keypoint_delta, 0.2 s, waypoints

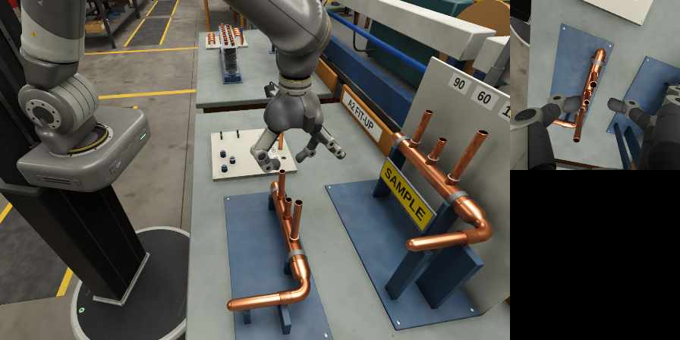R 71 386 465, 0 100 0, 91 0 41, 41, tips 0 -33 158, 30 122 159, 0 31 161, -30 120 161. Camera 587, -1 66 75, 100 1 0

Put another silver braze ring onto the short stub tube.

R494500553496500498503500503t500500500i500503497m500500500r500504496
